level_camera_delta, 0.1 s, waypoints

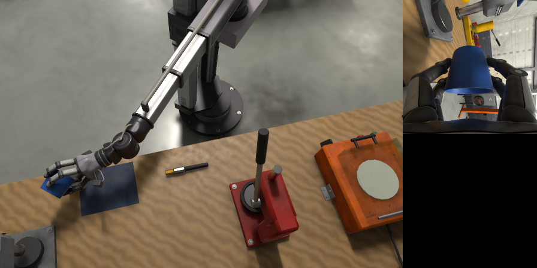R -433 941 268, -86 15 -48, -22 -97 9, 59, tips 19 -39 146, 18 36 147, -18 37 146, -18 -38 146. Camera 1069, 2 90 43, 100 -3 0

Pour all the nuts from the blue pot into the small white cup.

R501500505479504488485t500520496i500472493m500472493r500528493
